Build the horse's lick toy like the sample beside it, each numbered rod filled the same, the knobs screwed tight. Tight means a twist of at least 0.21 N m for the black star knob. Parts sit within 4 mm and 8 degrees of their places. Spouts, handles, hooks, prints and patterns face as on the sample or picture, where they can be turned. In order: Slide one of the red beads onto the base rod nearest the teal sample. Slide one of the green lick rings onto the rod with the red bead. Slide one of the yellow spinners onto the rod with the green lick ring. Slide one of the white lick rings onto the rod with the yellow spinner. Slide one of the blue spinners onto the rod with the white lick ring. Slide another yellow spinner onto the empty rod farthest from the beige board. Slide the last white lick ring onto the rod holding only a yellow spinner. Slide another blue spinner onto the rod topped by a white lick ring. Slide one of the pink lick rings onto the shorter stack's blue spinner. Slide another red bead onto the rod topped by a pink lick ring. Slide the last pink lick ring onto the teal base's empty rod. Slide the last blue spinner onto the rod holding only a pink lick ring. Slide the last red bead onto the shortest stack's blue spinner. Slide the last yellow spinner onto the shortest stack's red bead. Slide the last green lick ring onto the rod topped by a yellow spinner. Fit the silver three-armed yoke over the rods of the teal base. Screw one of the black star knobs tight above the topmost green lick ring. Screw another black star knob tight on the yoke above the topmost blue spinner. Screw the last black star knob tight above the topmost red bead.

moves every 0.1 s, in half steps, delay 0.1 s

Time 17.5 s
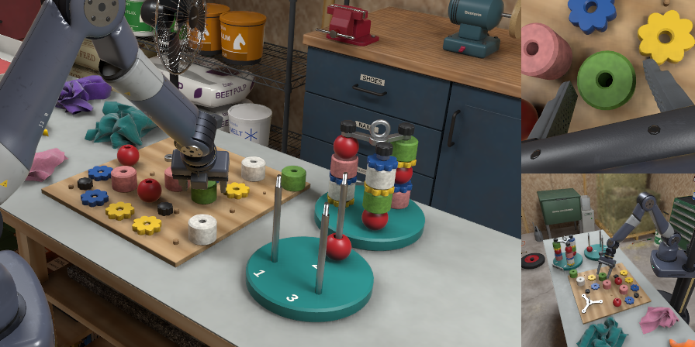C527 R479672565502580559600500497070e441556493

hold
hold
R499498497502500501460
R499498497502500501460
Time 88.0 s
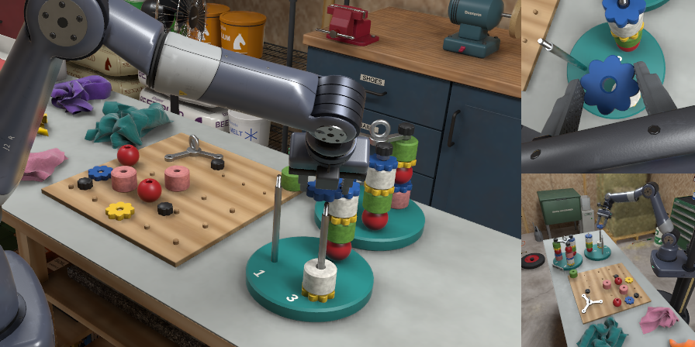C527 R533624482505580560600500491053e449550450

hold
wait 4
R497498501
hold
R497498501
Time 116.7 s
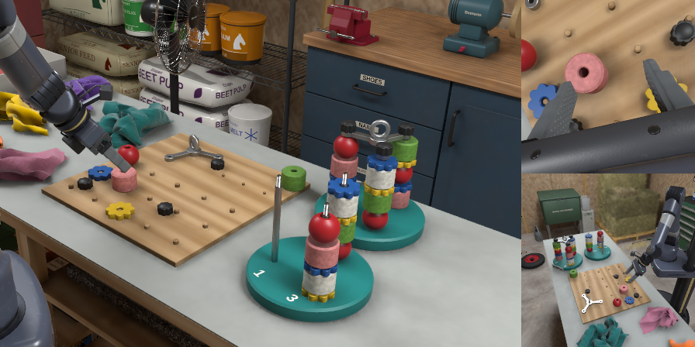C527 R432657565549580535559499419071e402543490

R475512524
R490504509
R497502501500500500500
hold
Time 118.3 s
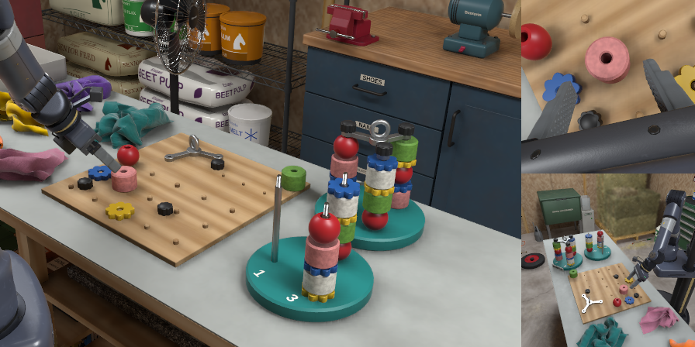C527 R428660570549580535559499419071e399546497

R533550520
R531550520
R522534514
R511516505
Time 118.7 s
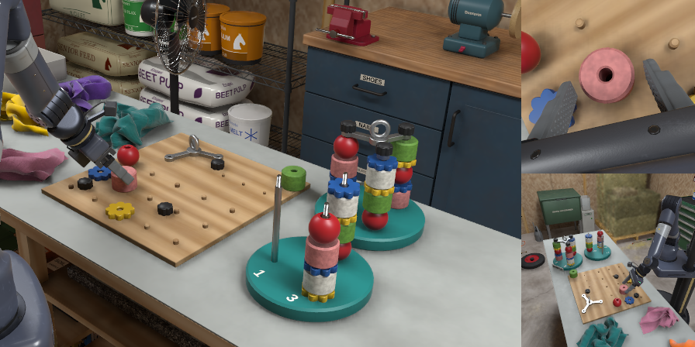C527 R434670574549580535559499419071e402552506

R504506500
hold
hold
R501498498502500501460
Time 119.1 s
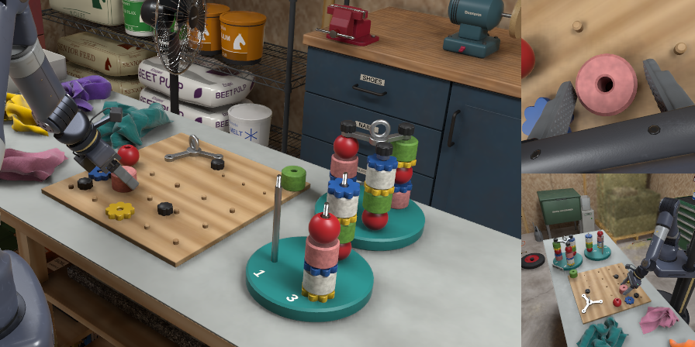C527 R435673575549580535559499419071e403554508

R501498498500502500460
R499498497500500500460
R499498497500500500460
R501500498500500500490
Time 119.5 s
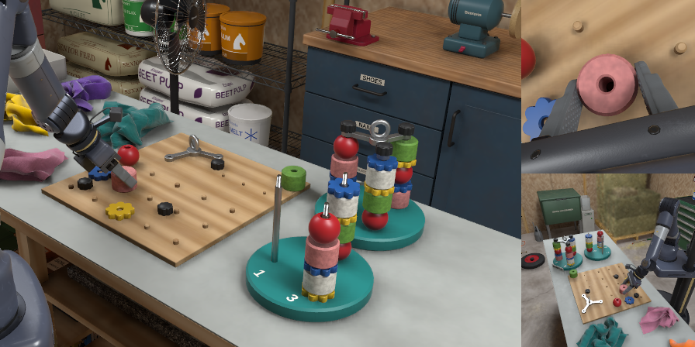C527 R435672575549580535559499419054e403554508

R501500498500500500490
R501500498500500500490
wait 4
R501482498
R502460496
R511430489502498501500
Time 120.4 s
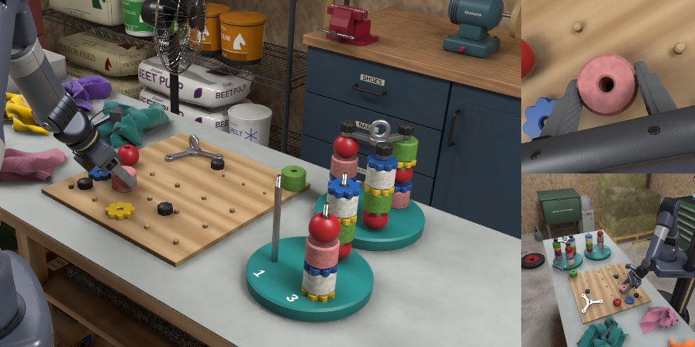C527 R435671575549580535559499419053e403553507

R522412479500496500500
R537410464500494500500
R551420452500492500500
R562432446500490500500
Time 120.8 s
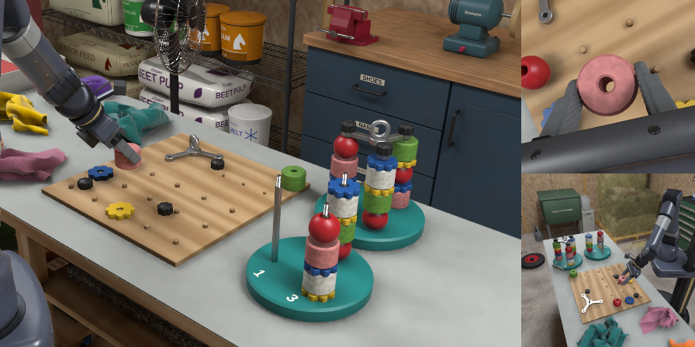C527 R440655571548580536561500421053e404544493

R565438443500490500500
R564440440501490498500
R565438438501490498500
R564440440498490499500
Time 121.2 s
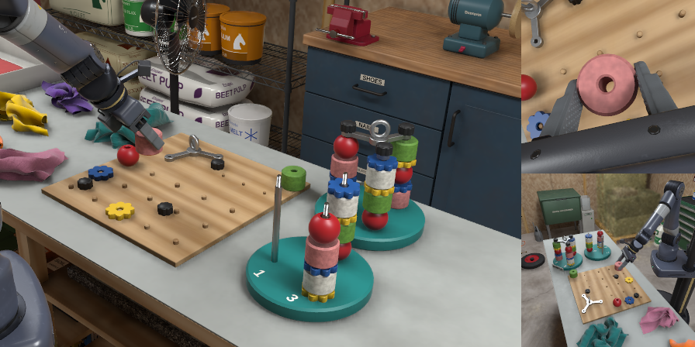C527 R454641559544580540567500426053e407537475

R564442440498490499500
R566448441500490500500
R567454439501488498500
R569462438499488497500
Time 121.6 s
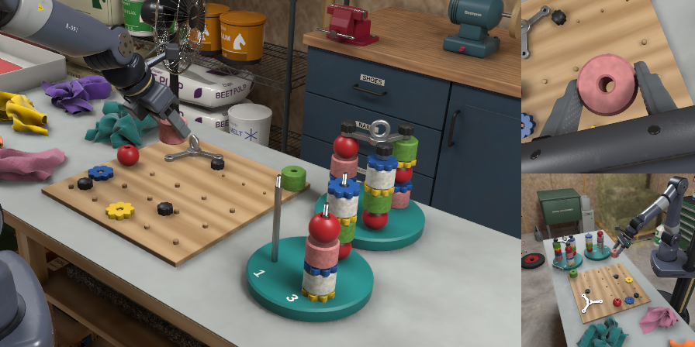C527 R468629546541580543572501431053e405535462

R572468433498488499500
R574478432500488500500
R577484430500488500500
R577492430498488499500
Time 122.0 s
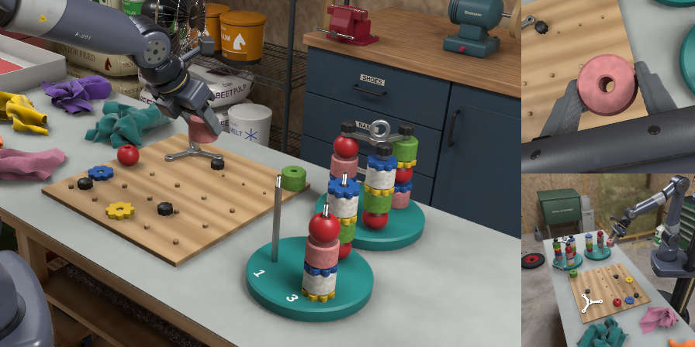C527 R486621531537580547579501438053e406535457

R578496429499486497500
R579500427501486498500
R576500428500488500500
R570500436498488499500
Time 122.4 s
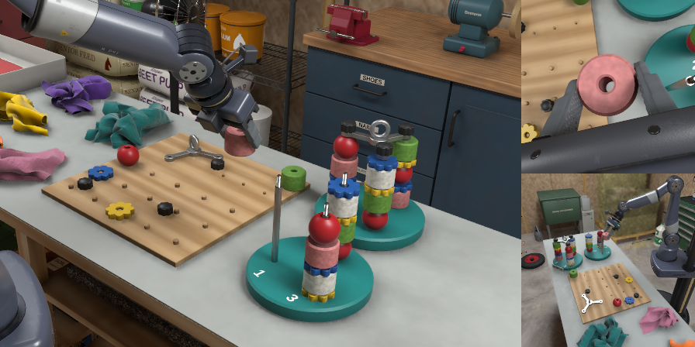C527 R502621517532580551584501445053e413535458

R561500443499490497500
R544500458501494498500
R526500474500496500500
R512498488
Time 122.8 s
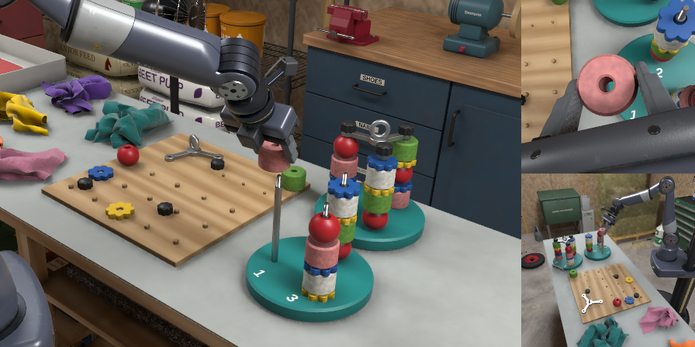C527 R515621505529580553587500452053e423538457

hold
hold
hold
hold
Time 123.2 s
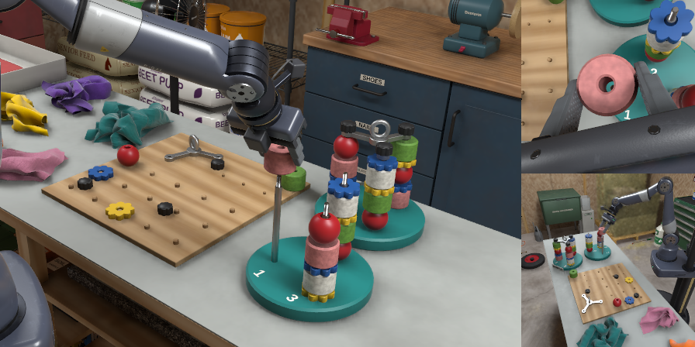C527 R517621504528580553588500452053e424538457

hold
hold
R498500499
hold
R498498499
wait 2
R498510499
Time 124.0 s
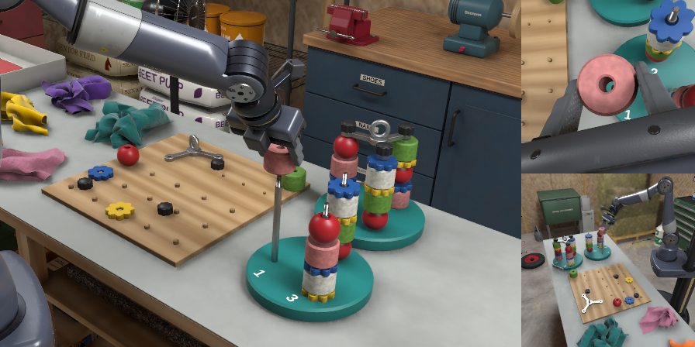C527 R516621504528580553588500452053e424538457

R498524499
R498534499
R500538500
R498544499
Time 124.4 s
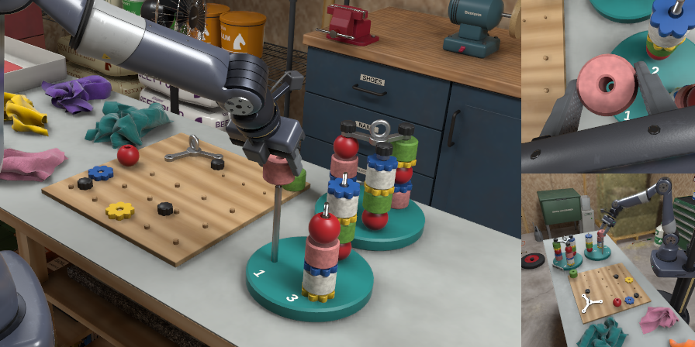C527 R516627504528580553588500452053e426539457

R498554499
R499572497
R499588497
R499594497
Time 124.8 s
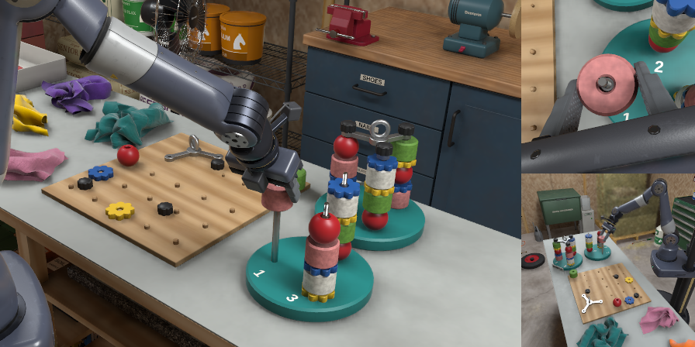C527 R516641504528580553588500452053e433541459

R498594499
R498586499
R498576499
R498556499
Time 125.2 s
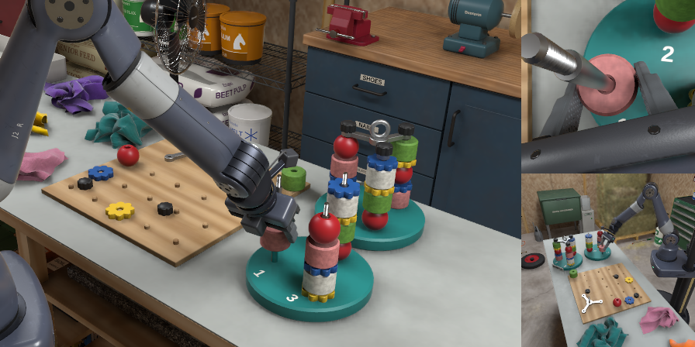C527 R516662504528580553588500452053e445548461

R498532499500500500517
R499512497
hold
hold
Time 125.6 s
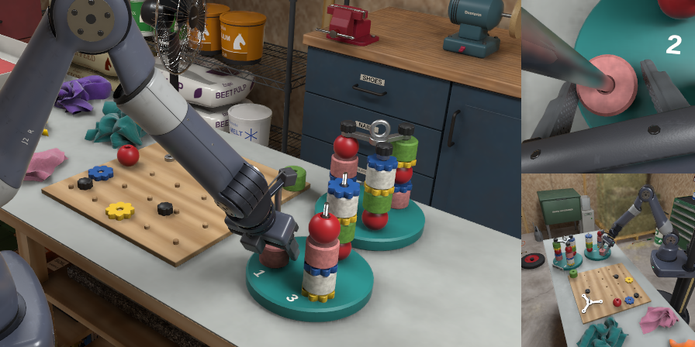C527 R516668504528580552588500452070e451552462

hold
hold
R493484491
R486464477
R474438463
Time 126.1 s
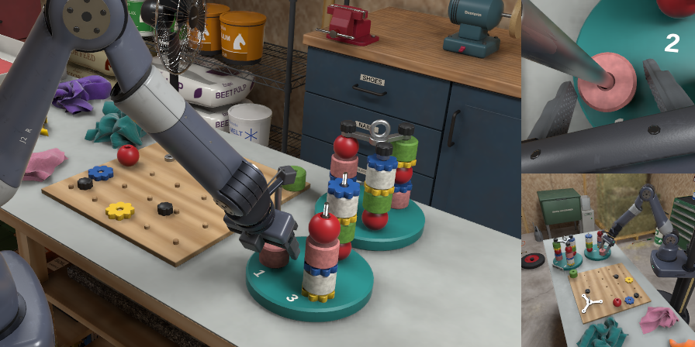C527 R515666503528580553588500452070e450551462

R466418457500500500504
R458404465500502500500
R453404482500504500500
R447410512500506500500
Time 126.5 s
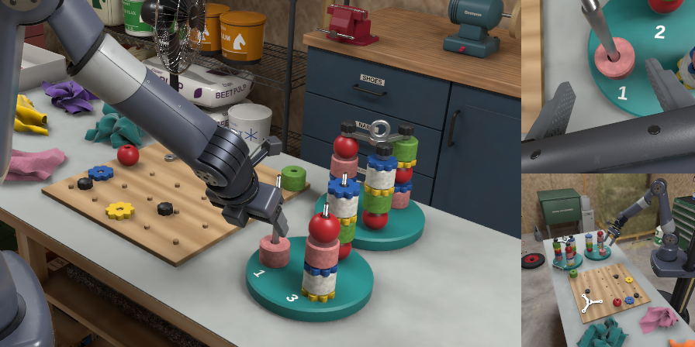C527 R508647495529580552587500451074e434541456

R442420539500508500500
R434438559500510500500
R426454568500510500500
R422474571502508501500
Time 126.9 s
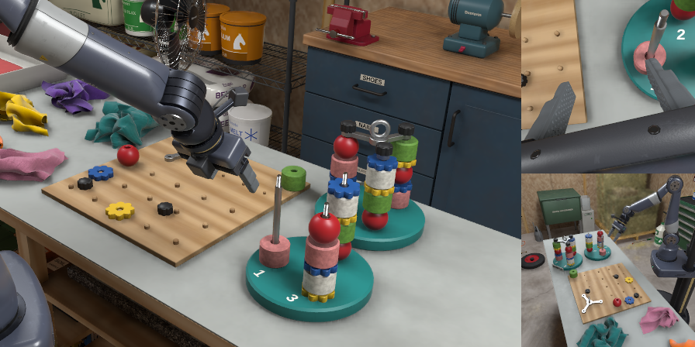C527 R494632504533580550584499445074e411535455

R421486573502508501500
R421494575502510501500
R424498572502510501500
R426502568501508503500
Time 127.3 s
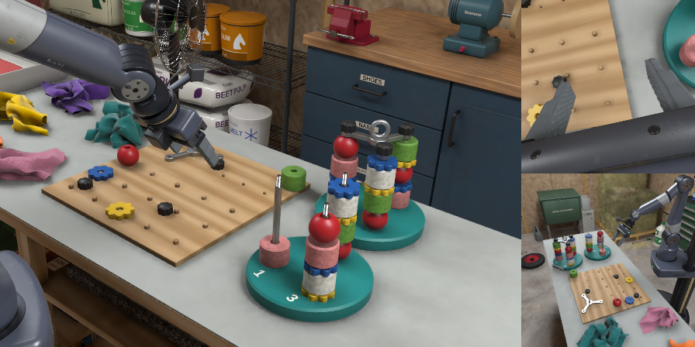C527 R477629520537580548580499440074e399534452

R432506563499508502500
R437510558500508500500
R439514557502506501500
R439520557501506503500
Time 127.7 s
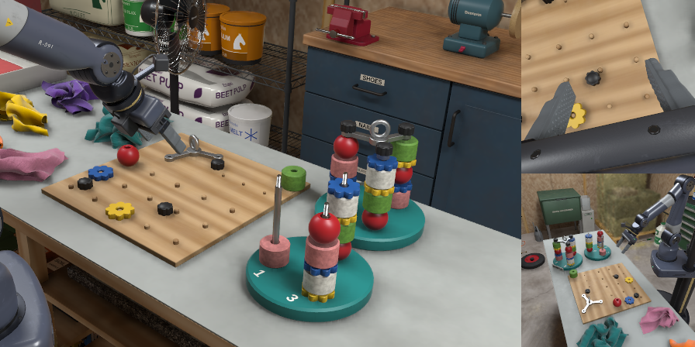C527 R462631534540580545576499435074e398534451

R439524557501508503500
R433530561502510501500
R429536566502510501500
R428542567502508501500
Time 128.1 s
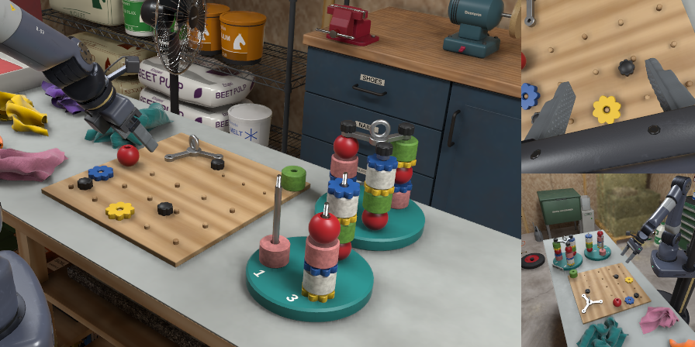C527 R447637547542580543572499431074e401534459

R426546567500508500500
R426546567500510500500
R426546567502510501500
R426544567501510503500
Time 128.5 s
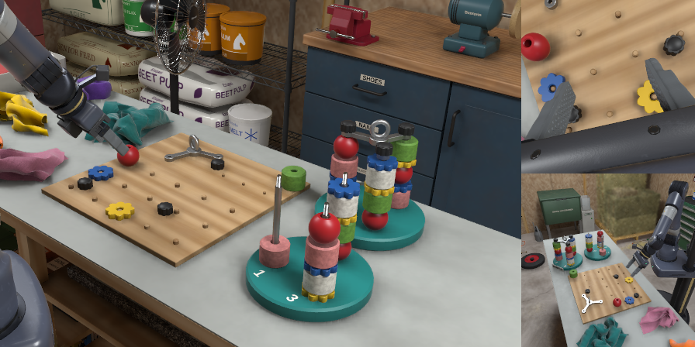C527 R431647562545580540568499426074e401538477

R428544567501508503500
R432542563502508501500
R438538554502508501500
R453526539
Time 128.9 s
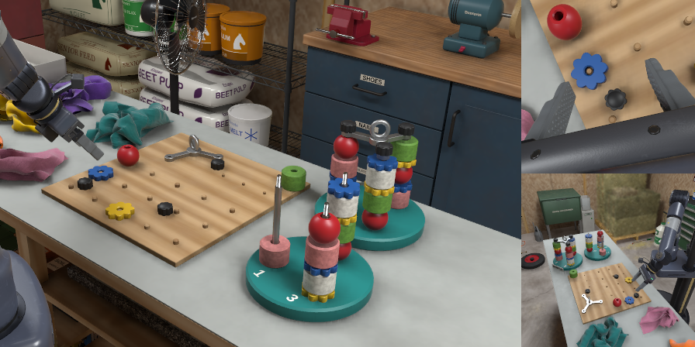C527 R415656576548580537562499422074e395545495

R473516523500502500500
R490506509
hold
R500498500
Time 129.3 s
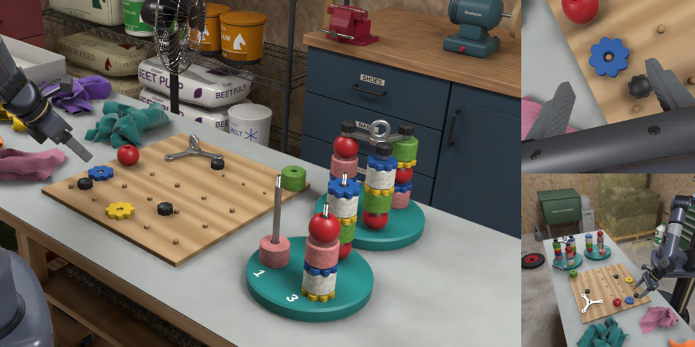C527 R410660581548580536561499421074e391550503

hold
R503500499
R507508503
R516520509
R524536515
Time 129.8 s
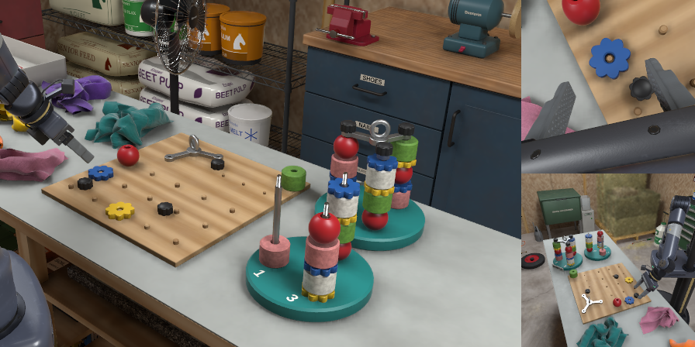C527 R411661582548580536561499421074e391551503

R531550520
R532550522
R529544519
R519530510
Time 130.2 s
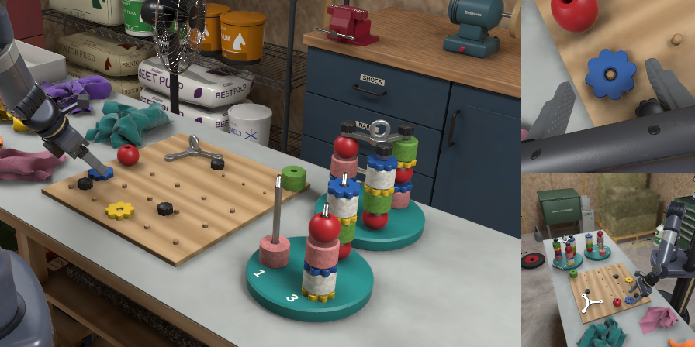C527 R417672587548580536561499421074e393557512

R510516507502500501500
R506508502
hold
R501498498
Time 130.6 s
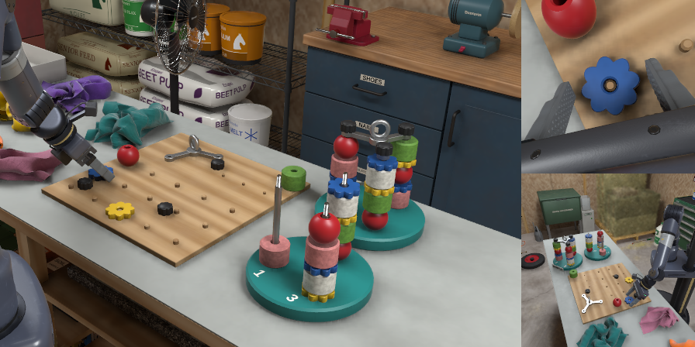C527 R419675588548580536561500421074e395560515

R501498498500500500460
R501498498500500500460
R501498498500500500460
R499498497500500500460
